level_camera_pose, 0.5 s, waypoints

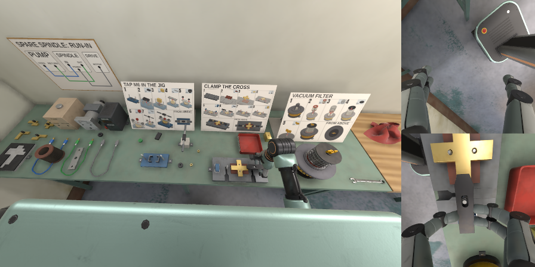R 305 688 231, 0 100 1, 4 -1 100, 21, tips 0 -22 130, 12 15 131, -12 15 130. L -328 777 -2, 0 100 0, 75 0 -67, 126, tips 0 75 145, 12 -74 147, -12 -74 147. Base. Camera 1609, 0 84 54, 100 0 0
R576672308500600501504499600021t500500500i500500500m500500500 L418694250500600500575500433126t500500500i500500500m500500500 B500500500

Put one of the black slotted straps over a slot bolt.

R576675308500600501504499600006t500510495i500491496m500491495 L418694250500600500575500434126
